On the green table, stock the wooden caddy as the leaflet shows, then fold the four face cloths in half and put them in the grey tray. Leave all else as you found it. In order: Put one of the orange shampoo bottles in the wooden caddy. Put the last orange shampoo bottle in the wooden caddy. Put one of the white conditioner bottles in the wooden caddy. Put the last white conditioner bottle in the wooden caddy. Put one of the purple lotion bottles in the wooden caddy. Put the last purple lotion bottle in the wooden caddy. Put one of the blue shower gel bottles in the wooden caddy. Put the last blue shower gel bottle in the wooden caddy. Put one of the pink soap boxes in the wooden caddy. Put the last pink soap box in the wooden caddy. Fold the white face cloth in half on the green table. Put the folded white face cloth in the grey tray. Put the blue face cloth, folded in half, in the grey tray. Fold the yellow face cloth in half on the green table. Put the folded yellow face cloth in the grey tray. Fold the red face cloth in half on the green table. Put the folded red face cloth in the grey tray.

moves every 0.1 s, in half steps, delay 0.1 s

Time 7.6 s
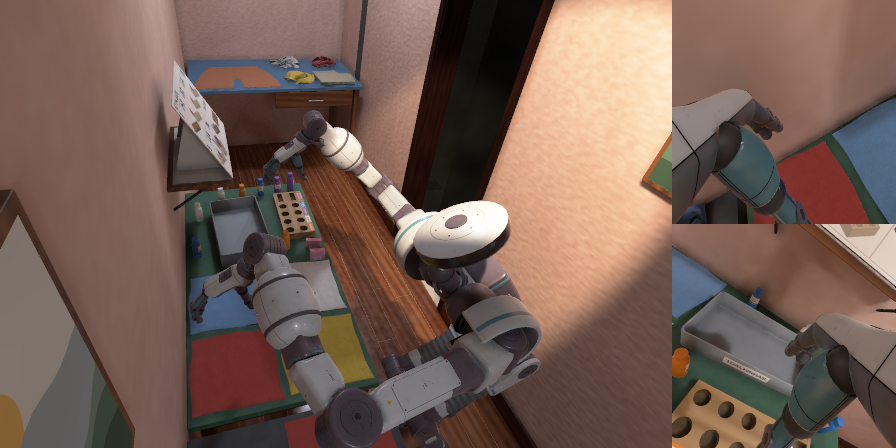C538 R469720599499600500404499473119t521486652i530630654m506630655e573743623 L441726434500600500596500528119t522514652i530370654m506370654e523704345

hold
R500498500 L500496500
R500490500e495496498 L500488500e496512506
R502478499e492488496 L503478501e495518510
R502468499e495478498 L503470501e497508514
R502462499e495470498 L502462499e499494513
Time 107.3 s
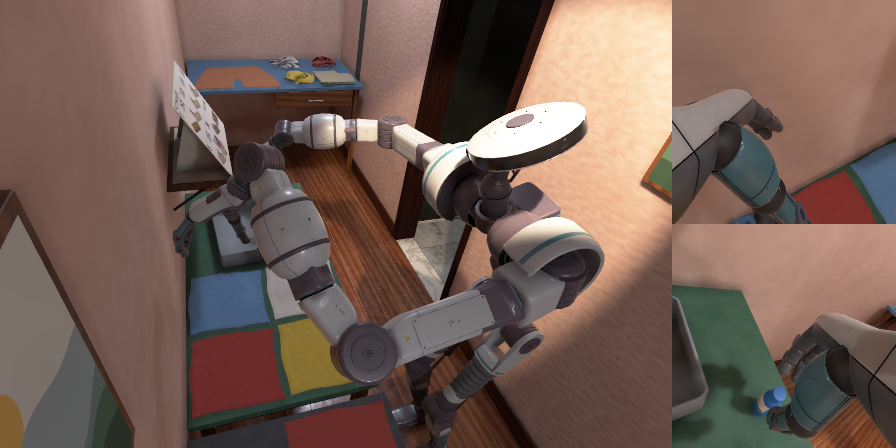C538 R435745645500600498414501551046t522525653i530591654m506591654e571672624 L440664434500600501596500528119t522514652i530370654m506370654e528671365

R493540509504500500500
R495550504
R497552499
R499544498
R502534499
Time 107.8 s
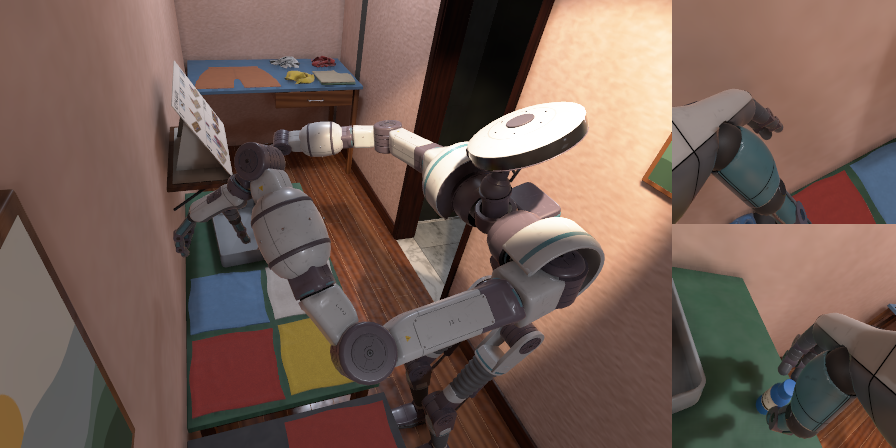C538 R433757647500600500414500551046t522525653i530591654m506591654e569680622 L440664434500600501596500528119t522514652i530370654m506370654e528671365

R502526499
R500516500
R500512500
hold
hold
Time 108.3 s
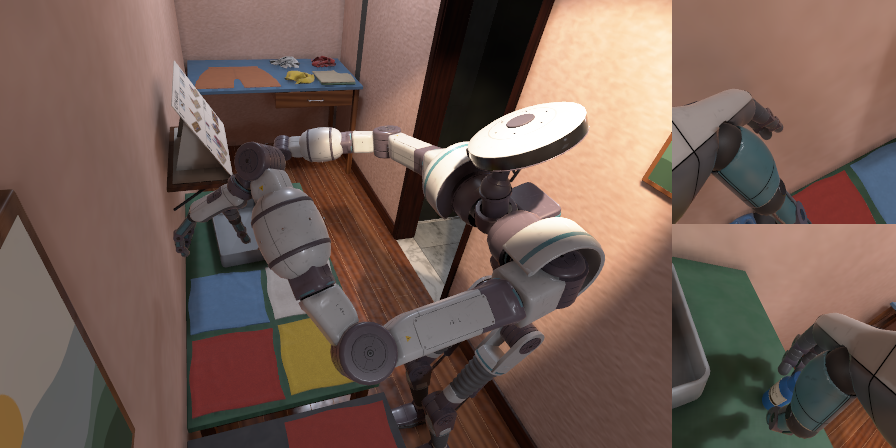C538 R434761646500600500414500551046t522525653i530591654m506591654e569684621 L441664434500600501596500528119t522514652i530370654m506370654e528671365

R500500500
hold
Rt500501500m500499500
Rt500504500i500496500m500496500
Rt500505500m500495500
Rt500505500i500496500m500495500
Rt500504500i500496500m500495500
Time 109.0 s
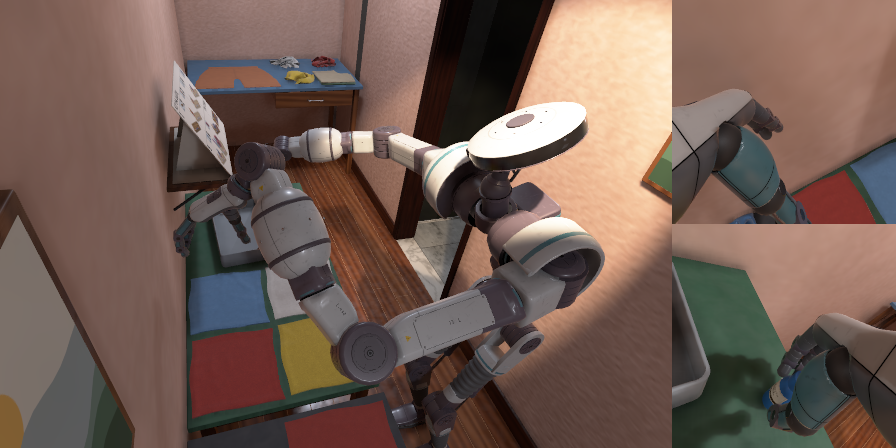C538 R434761646500600500414500551037t522529653i530587654m506586654e569684621 L441664434500600501596500528119t522514652i530370654m506370654e528671365

Rt500504500i500496500m500495500
Rt500504500i500496500m500495500
Rt499505500i500496500m500495500
Rt499505500i500496500m500495500
Rt500499500i500496500m501500500
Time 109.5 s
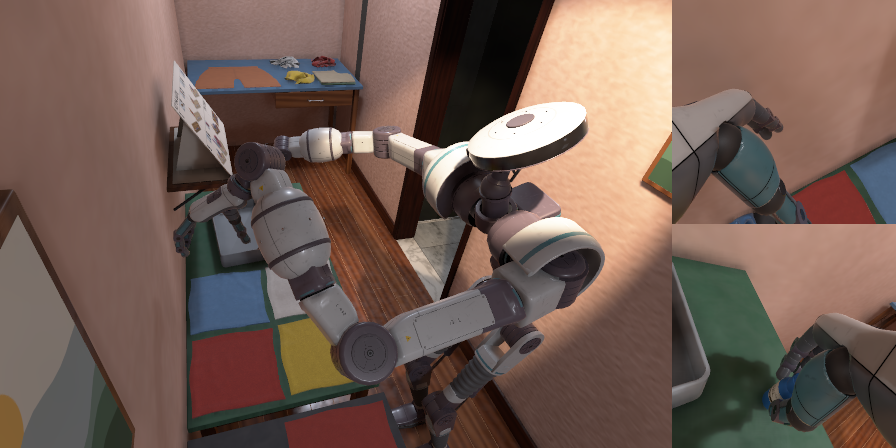C538 R434761646500600500414500551026t522534654i530582654m505580655e569684621 L441664434500600501596500528119t522514652i530370654m506370654e528671365

Ri500496500m500501499
Rt500507499i500499500m500497499
Rt501514497i500497499m500495499
Ri500496498
Ri500494498m500494498
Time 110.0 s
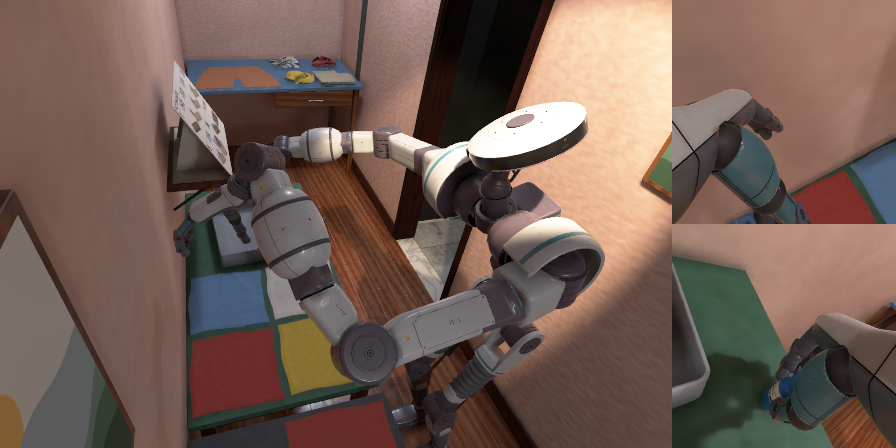C538 R434761646500600500414500551024t522536653i530580655m506580655e569684621 L441664434500600501596500528119t522514652i530370654m506370654e528671365

hold
hold
R500492500e499486503
R500480500
R498460501t500511497
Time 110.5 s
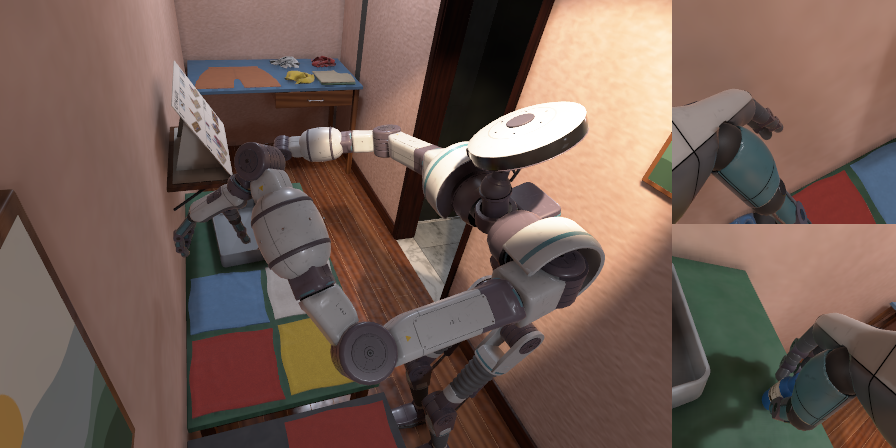C538 R434760646500600500414500551023t522536653i530580654m505580655e569683621 L440664434500600501596500528119t522514652i530370654m506370654e528671365

R502448499t500510498
R507444497m501493498e509454514
R513454495e517474511
R516462492m501494498e520500508
R520462490t500511497e531534503
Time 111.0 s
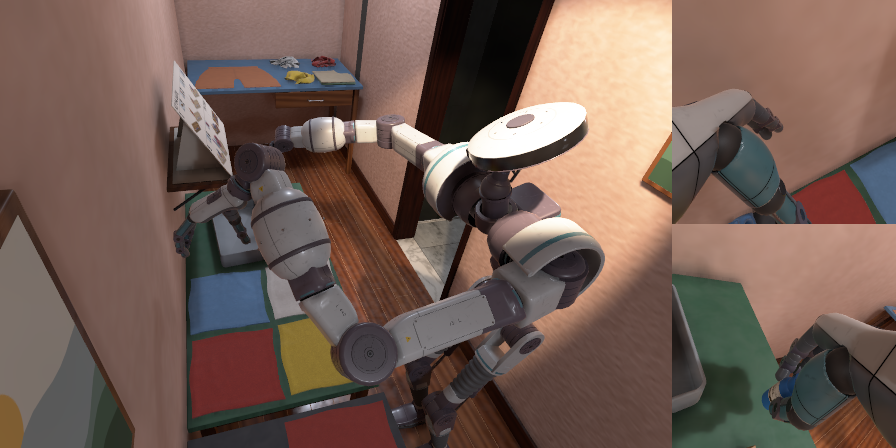C538 R435748646499600500414499551023t522536654i530580654m506580655e571674624 L441664434500600501596500528119t522514652i530370654m506370654e528671365

R545482483499502498500t500513497i499494499e551574500
R564496478t500514496i499493498m500493497e568584498
R578502475t500515496i499492498e580578496
R585500471e583568495
R591504468e586562491
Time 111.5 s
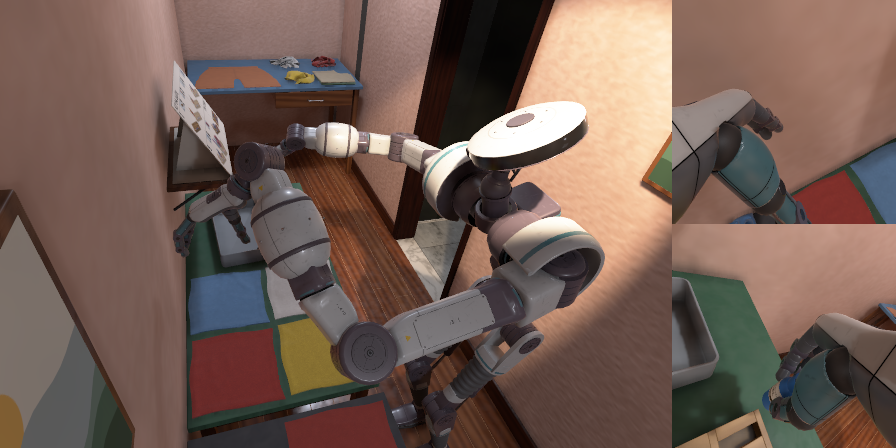C538 R453744640499600500414499552023t522536653i530579654m505580655e592694624 L441664434500600501596500528119t522514652i530370654m506370654e528671365

R590506467499502498500i500492498e583556488
R579506460e572542488
R565512452
R547512448
R529514446
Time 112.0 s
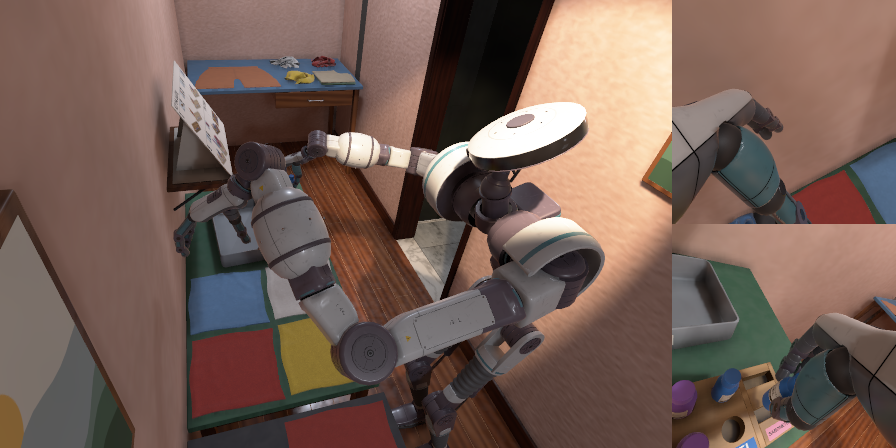C538 R472746630499600500415499553022t522536653i530579654m505580655e608705621 L441664434500600501596500528119t522514652i530370654m506370654e528671365

R519514453
R513512461499500498500
R509510473
R506506483
hold
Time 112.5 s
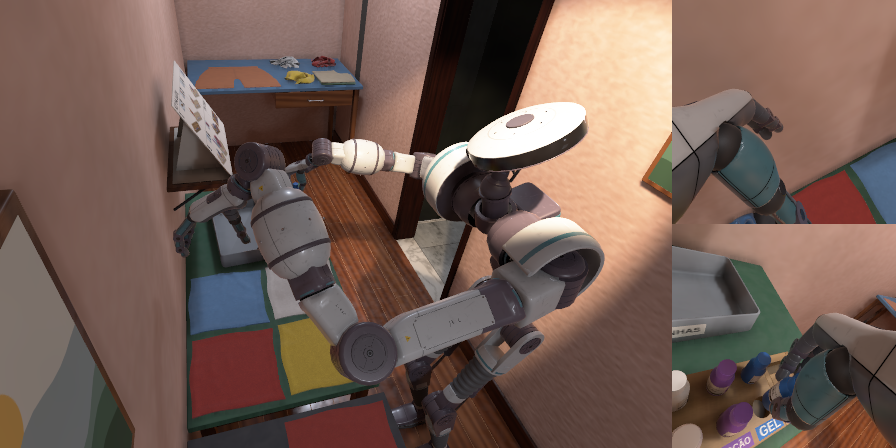C538 R476748620499600500415499553022t522536653i530579654m505580655e613708619 L441664434500600501596500528119t522514652i530370654m506370654e528671365

R501500497
hold
hold
R500504500
R500508500
R499514498
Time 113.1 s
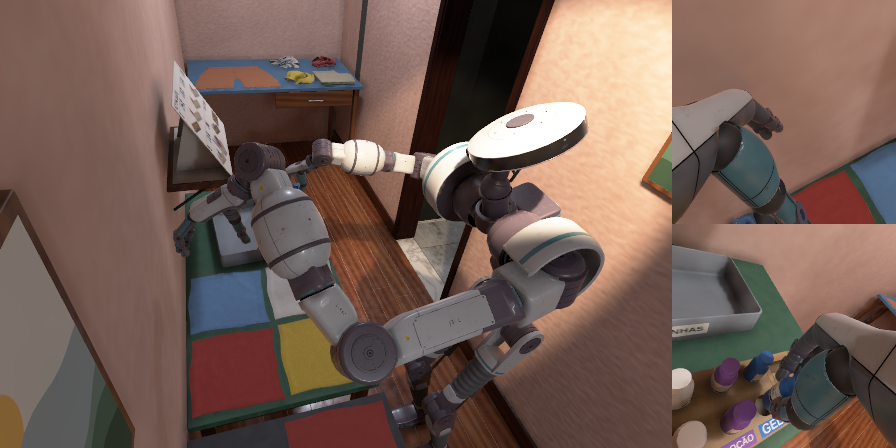C538 R476749619500600500415500553022t522536653i530579654m505580655e613709619 L441664434500600501596500528119t522514652i530370654m506370654e528671365

R499518498
R501522497
R502524499t500514496m501492497e504500499
R500524500
R500524500t500512497i500494498
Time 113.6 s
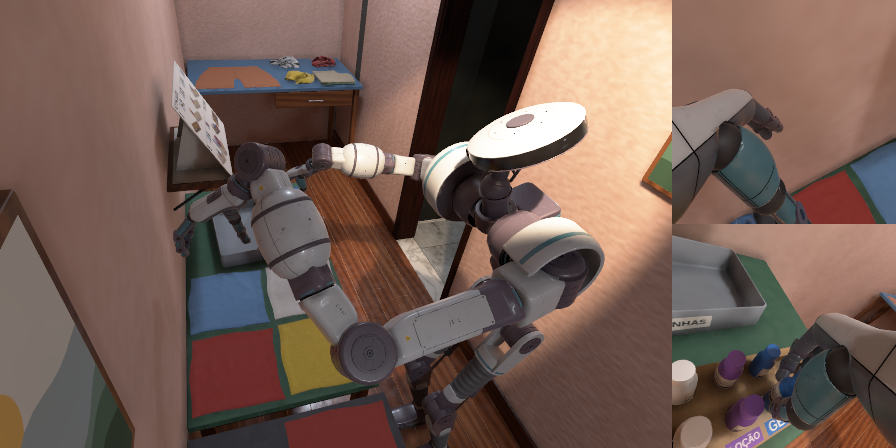C538 R476754619500600500415500553022t522536653i530579654m505580655e614710619 L441664434500600501596500528119t522514652i530370654m506370654e528671365

R502522499t499510498i500495499m501493498
R500516500
R498510501
R500508500t500511497
hold
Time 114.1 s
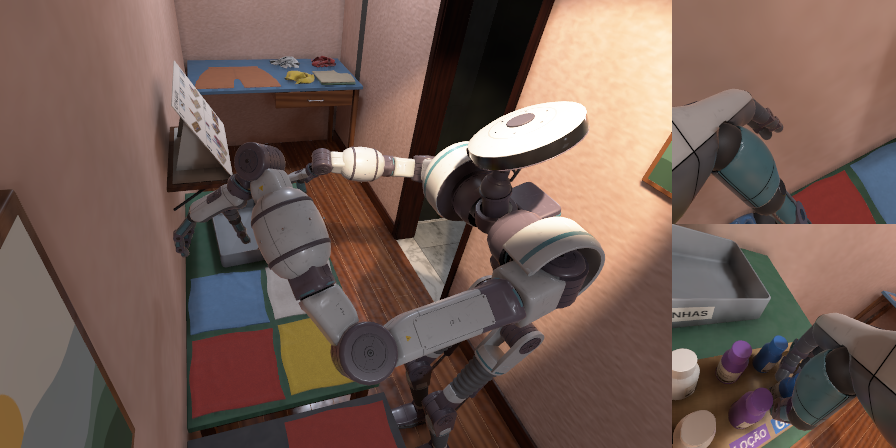C538 R476759619500600500415500553023t521535654i530579655m506579655e614711618 L441664434500600501596500528119t522514652i530370654m506370654e528671365

hold
hold
Rt500505499i500498499m500497499
Rt500500501i500499500m500499500
Rt500499500i500501500m500501500
hold
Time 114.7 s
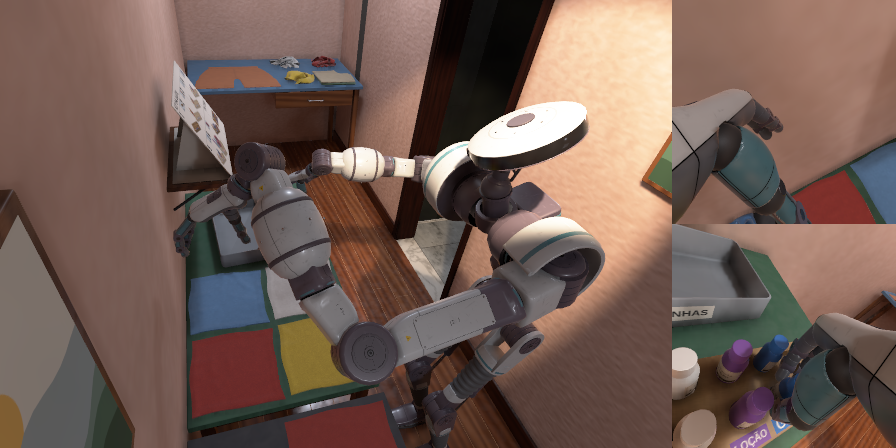C538 R476759619500600500415500553025t521534654i530579655m506580655e614711618 L441664434500600501596500528119t522514652i530370654m506370654e528671365

Rt500500499i500501500m500501500
Rt500499500i500501500m500501500
Rt500495500i500505500m500505500
Rt500493500i499509500m500510499
Rt500493500m500508499
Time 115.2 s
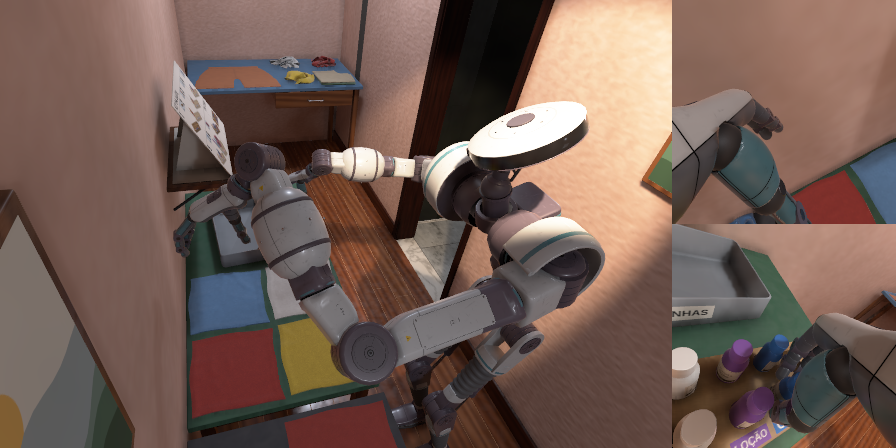C538 R476760619500600500415500553033t521531654i530584655m506584655e614711618 L441664434500600501596500528119t522514652i530370654m506370654e528671365

Rt500497500
Ri500501500m500501500
Rm500499500
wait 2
R500492500
R500480500
R500460500
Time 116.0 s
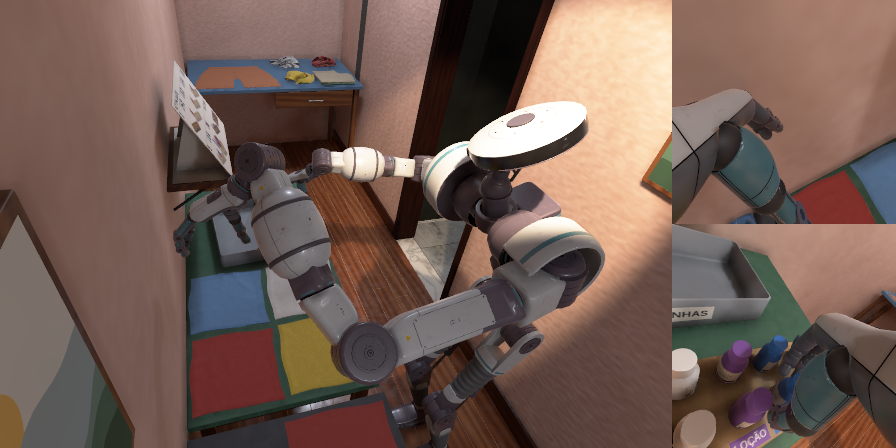C538 R476758619500600500415500553043t521526654i530590655m506590654e614711618 L441664434500600501596500528119t522514652i530370654m506370654e528671365

R500440500
R499420498e490476512
R500410496500496500500e488470515
R503430486500484500500
R510460475500472500500
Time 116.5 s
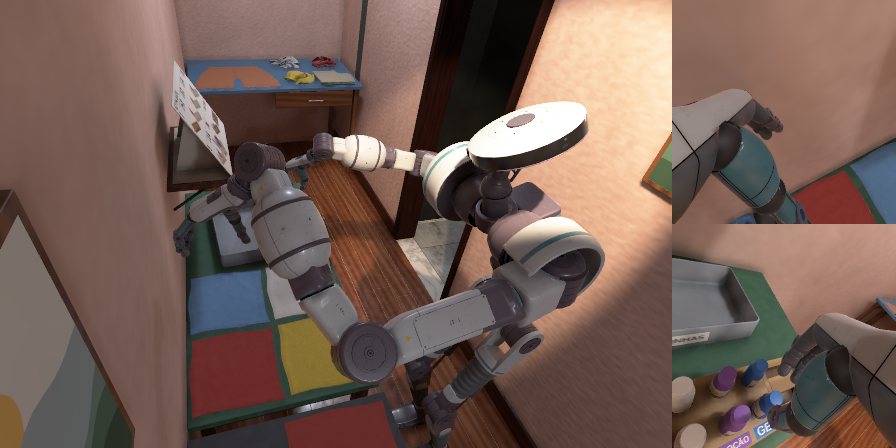C538 R476740618499600500414499550043t521526654i530590655m506590654e613707620 L441664434500600501596500528119t522514652i530370654m506370654e528671365

R512482468500466500500
R512494468500464500500
R512502468499462498500
R513502467499462498500
R513500465498464501500
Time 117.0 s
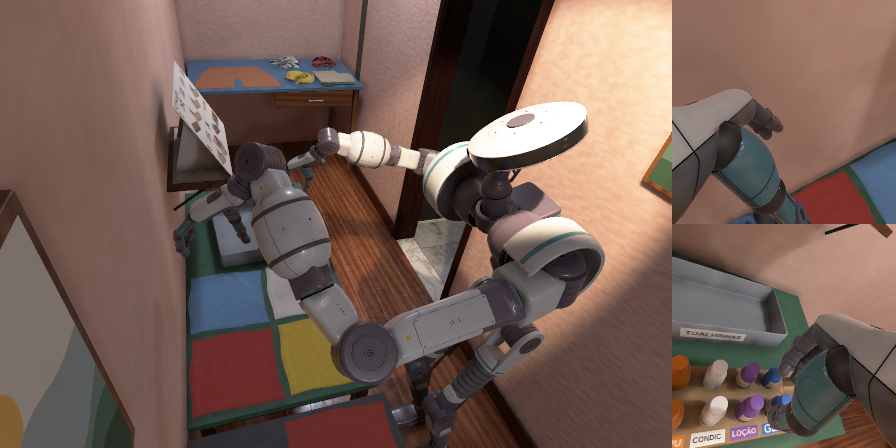C538 R480736610500600501402499520043t521526654i530590655m506590654e617705621 L441664434500600501596500528119t522514652i530370654m506370654e528671365

R513500465498464501500
R511500466498462501500
R512500468499462498500
R512500468497464499500e502488506
R511500466498464501500
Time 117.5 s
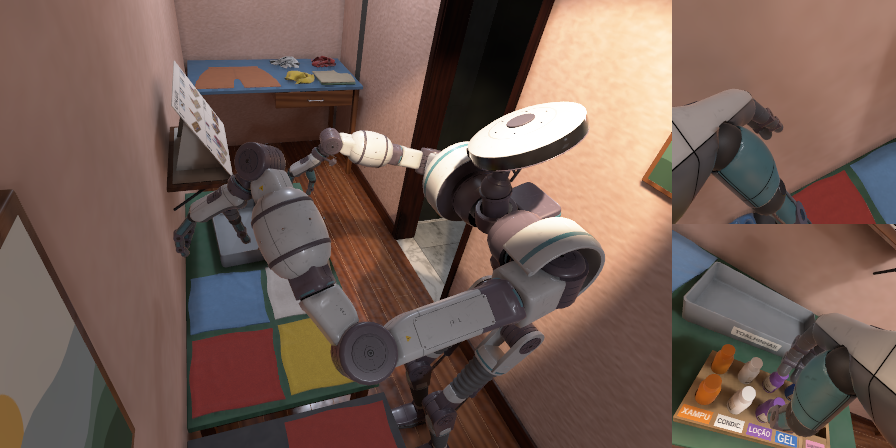C538 R483736600499600501402500482043t521526654i530590655m506590654e619704621 L441664434500600501596500528119t522514652i530370654m506370654e528671365

R511502466498464501500
R511500466499462498500
R513500467499462498500
R513500467497464499500
R511502466497464499500
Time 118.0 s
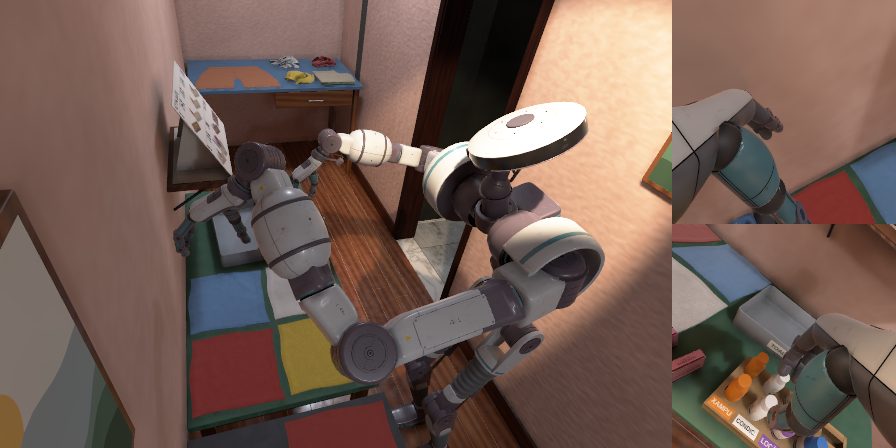C538 R487736591499600501412500452043t521526654i530590655m506590654e618702622 L441664434500600501596500528119t522514652i530370654m506370654e528671365

R511500466499462498500
R511500466499462498500
R512502468500464500500e481484507
R512502468500464500500
R513500467497464499500
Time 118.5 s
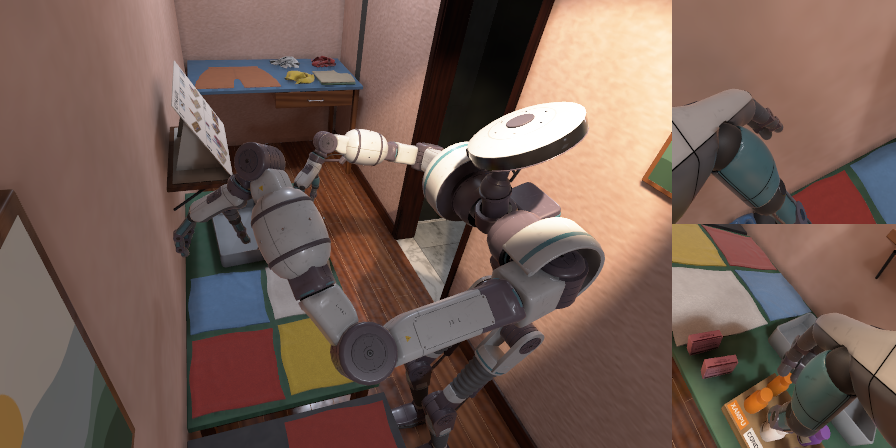C538 R490736582499600501434500425043t521526654i530590655m506590654e614700623 L440664434500600501596500528119t522514652i530370654m506370654e528671365

R511500466497464499500
R511502466499464498500
R513502465499464498500
R513504465499464498500
R514514463499464498500
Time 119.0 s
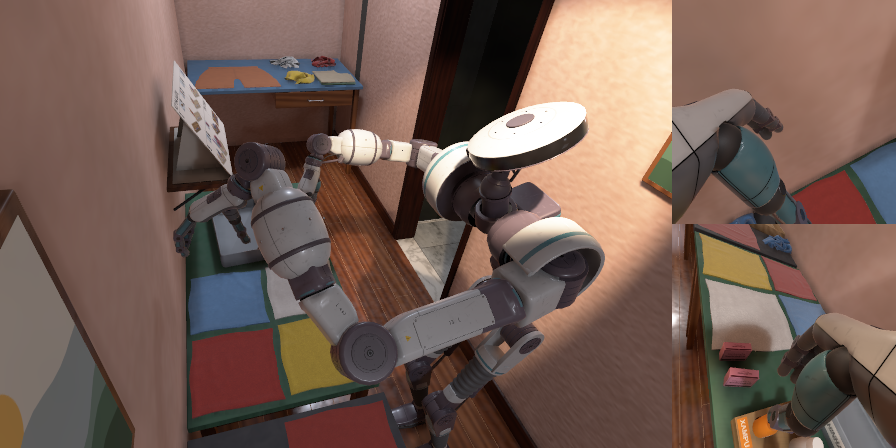C538 R493737573499600500463500407043t521526654i530590655m506590654e607697624 L441664434500600501596500528119t522514652i530370654m506370654e528671365

R518524461500464500500e474480505
R520536461500468500500
R518540461499472498500
R517540464499476498500
R514534469500480500500
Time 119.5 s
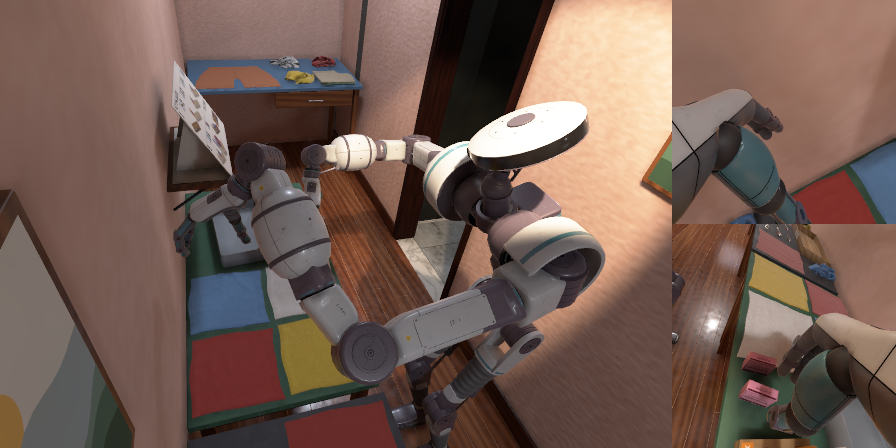C538 R498746561500600501495501400043t521526654i530590655m506590654e600692625 L441664434500600501596500528119t522514652i530370654m506370654e528671365

R512528476498484501500
R509522484498488501500
R507514489500492500500
R504508492
R500504496499498498500
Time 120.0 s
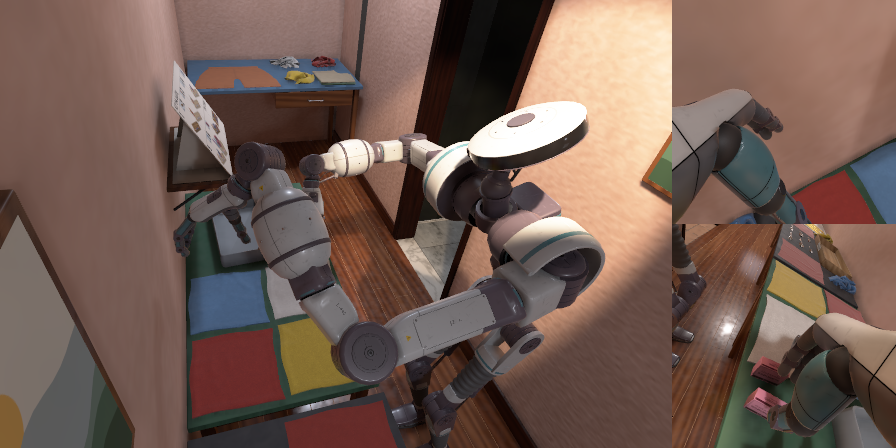C538 R500751557499600501505501400043t521526654i530590655m506590654e597691625 L441664434500600501596500528119t522514652i530370654m506370654e528671365

hold
hold
hold
R500506500t500502500i500498500m500498500
R498512501t501504500m500499500
R496524501t501507498i500495499m500498499e496496501
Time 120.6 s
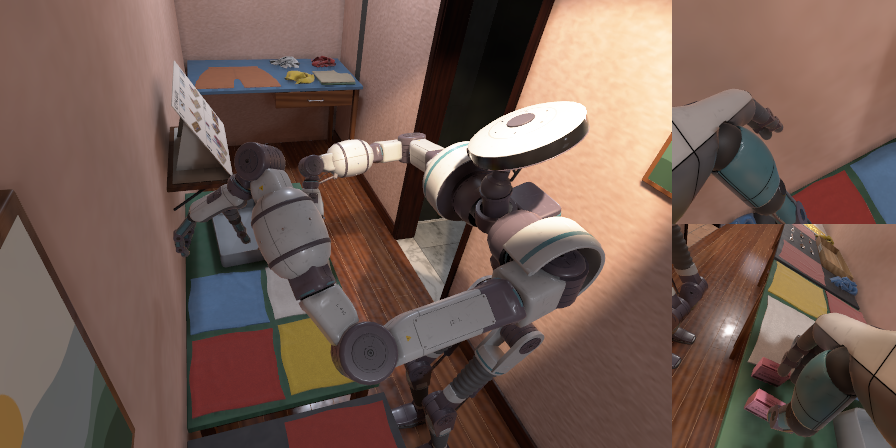C538 R500752557500600500506500400042t521527654i530589655m506589654e597691626 L441664434500600501596500528119t522514652i530370654m506370654e528671365

R496532501t500502500i500499500m500499500e496496501
R498538501500502500500t500498500e498500501
R497536499
R500532500
R500524500
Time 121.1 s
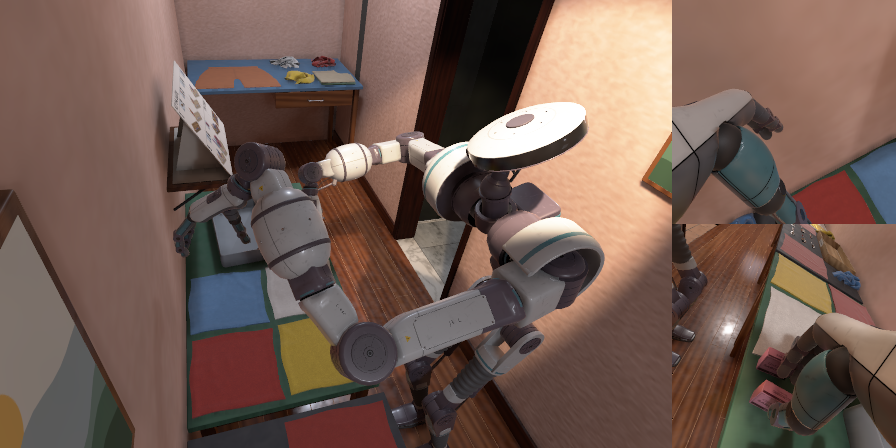C538 R500761557500600500505500400037t521529653i530587655m506588654e595691626 L441664434500600501596500528119t522514652i530370654m506370654e528671365

R502516499
R500510500
hold
hold
hold
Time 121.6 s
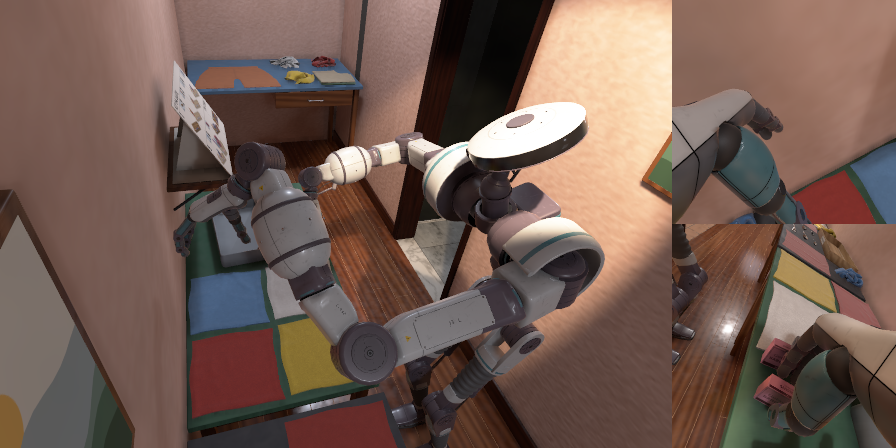C538 R500765557500600500505500400038t521529653i530587655m506587654e595691625 L441664434500600501596500528119t522514652i530370654m506370654e528671365

Rt500503500i500496500m500497500
Rt500505500i500495500m500495500
Ri500494500m500495500
Rt500504500i500494500m500495500
Rt500504500i500494500m500495500
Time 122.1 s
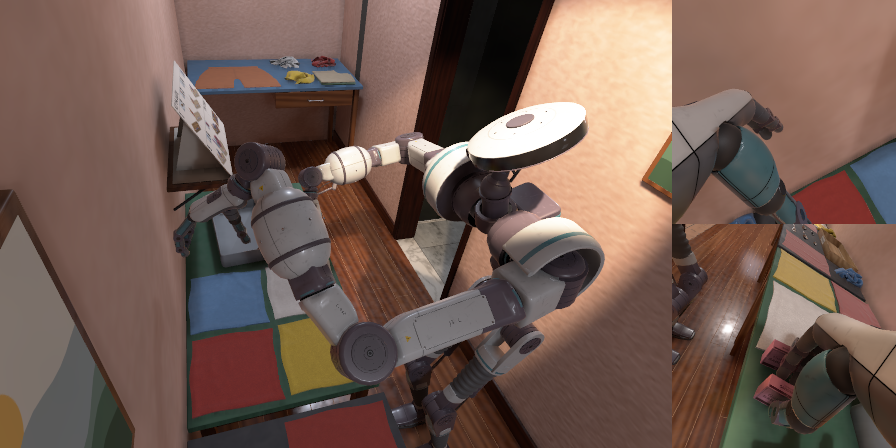C538 R500765557500600500505500400029t522533653i530582655m506583654e595691625 L441664434500600501596500528119t522514652i530370654m506370654e528671365

Ri500494500m500495500
Rt500504500i500494500m500495500
Rt500504500i500494500m500495500
Rt500499500i500499499m500495500
Rt500501500i500497499m500499500
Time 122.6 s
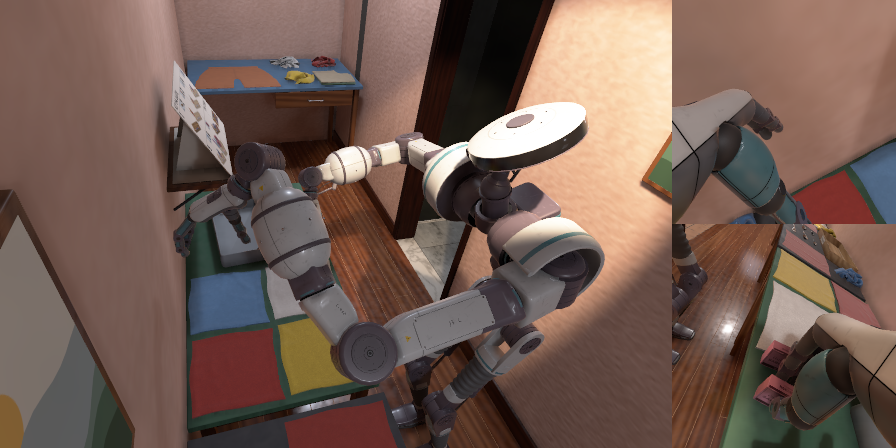C538 R500764557500600500505500400017t522537653i530574655m506575655e595691625 L441664434500600501596500528119t522514652i530370654m506370654e528671365

Rt500507498i500494498m500499499
Rt501514497i500491498m500498499
Rt501517496i500489497m500496498
hold
Rm500495498
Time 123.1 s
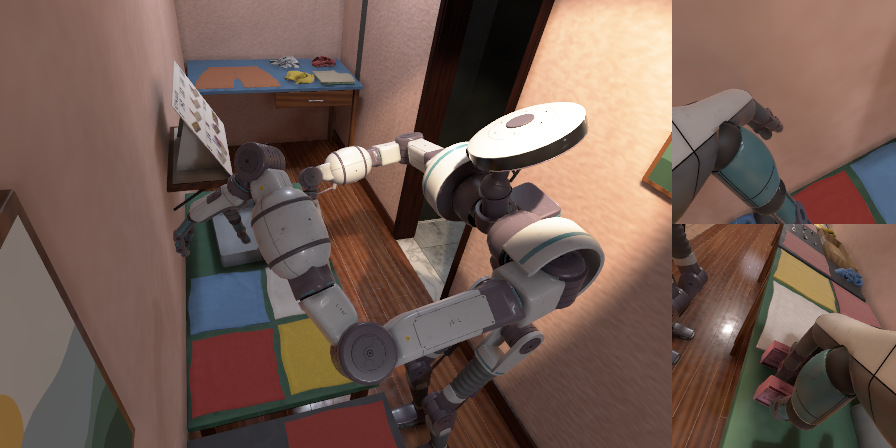C538 R500765557500600500505500400015t521538653i530573655m506574655e595691625 L441664434500600501596500528119t522514652i530370654m506370654e528671365

hold
hold
R500492500
R500478500
R500458500
R502440499
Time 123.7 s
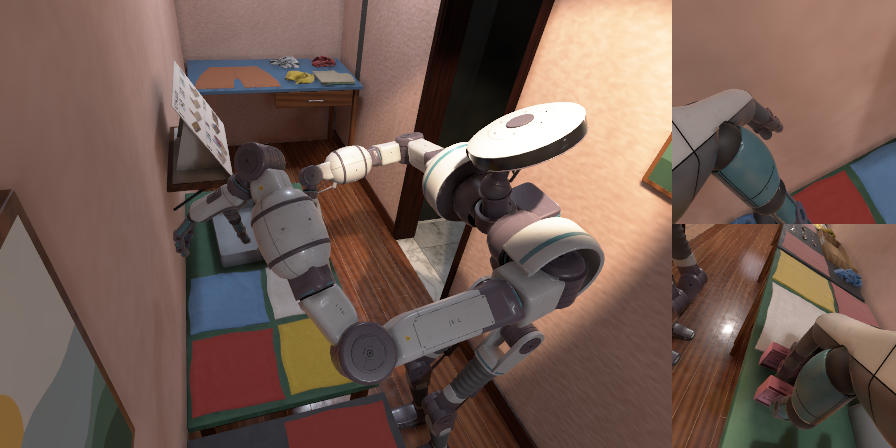C538 R500761557500600500505500400015t521538653i530573655m505574655e596691625 L440664434500600501596500528119t522514652i530370654m506370654e528671365

R501420497e506488504
R498406501500500500500e501486504
R493404511500504500500e501492502
R488414524500512500500e503496501
R476444543499522498500e506504500
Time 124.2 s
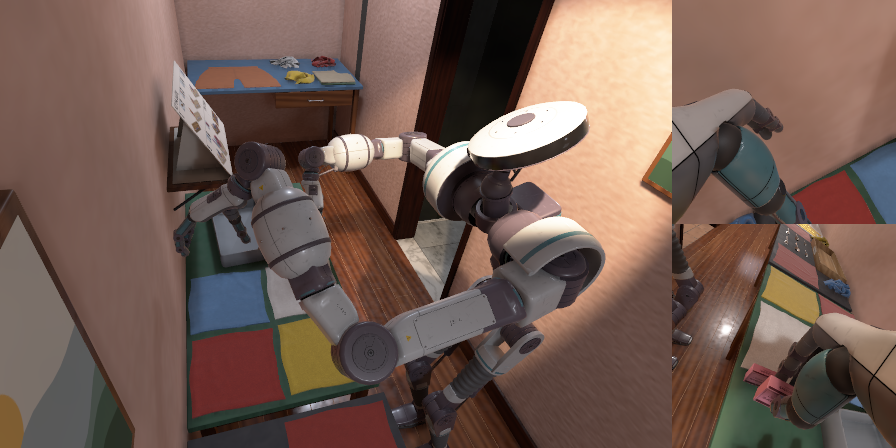C538 R499738558499600500502500400015t521538653i530573655m505574655e597690626 L441664434500600501596500528119t522514652i530370654m506370654e528671365

R465474562499532498500e512510498
R461492572502536499500
R461498572502536499500
R461502572500536500500
R460502570500538500500
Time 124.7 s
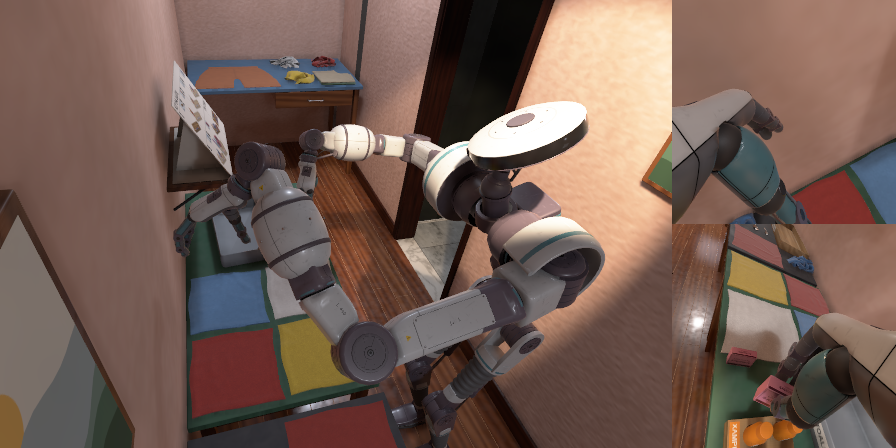C538 R490732574500600500476500403015t521538653i530573655m505574655e600692626 L441664434500600501596500528119t522514652i530370654m506370654e528671365

R458500571503538501500e504500500
R461500572503536501500t503515496i499489496e505496502
R461502572503536501500
R461500572503538501500
R459500573503538501500
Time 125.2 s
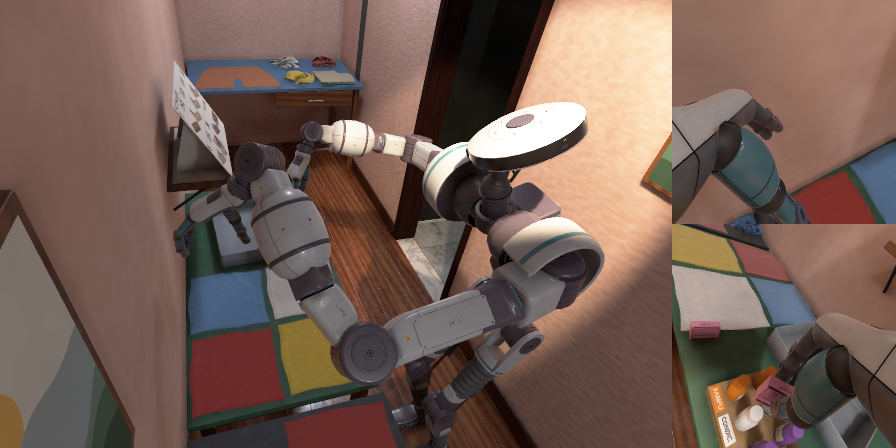C538 R480732593500600500444500417015t522538653i530573655m505574654e601693625 L441664434500600501596500528119t522514652i530370654m506370654e528671365

R461502572501536502500
R460502570501536502500e494490502
R458500571503538501500
R458500571503538501500
R461504572503538501500
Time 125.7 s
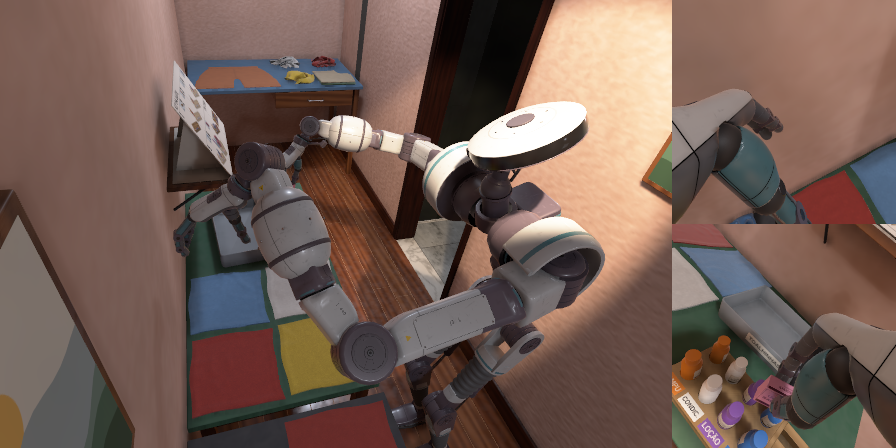C538 R468732614501600499417500444015t522538653i530573655m505574654e598690626 L441664434500600501596500528119t522514652i530370654m506370654e528671365

R461508572503536501500
R463514567503534501500e484482504
R472538551503526501500
R482560532503518501500
R489564517
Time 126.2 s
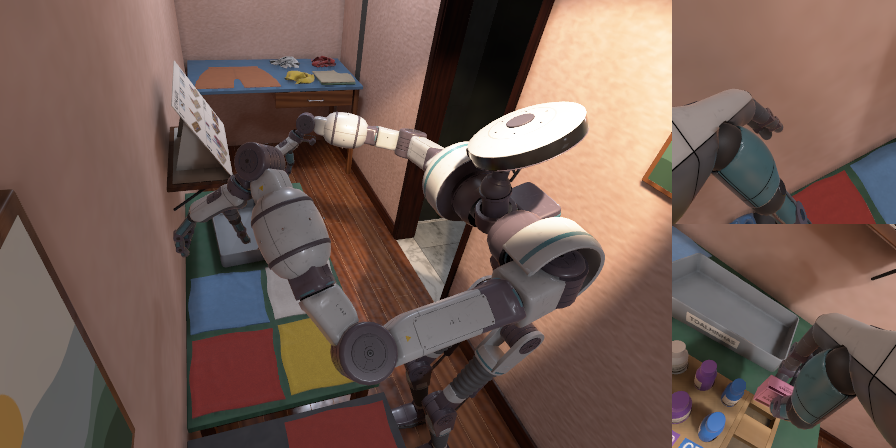C538 R459738630501600499405500470015t522538653i530573655m505574654e594688626 L441664434500600501596500528119t522514652i530370654m506370654e528671365

R496558506
R500548500
R501538497
R500524500e500500500
R500514500
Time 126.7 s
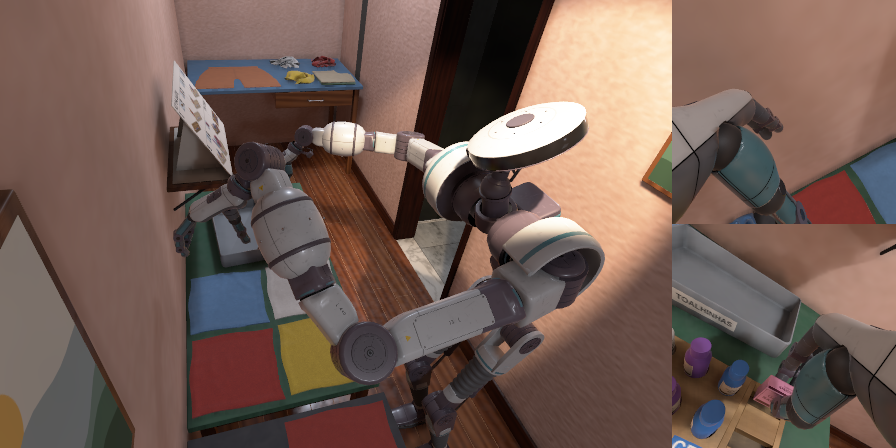C538 R458751632500600500404500472015t522538653i530573655m505574654e593689626 L441664434500600501596500528119t522514652i530370654m506370654e528671365

R500506500
hold
hold
R500502500501502502500
R498504501
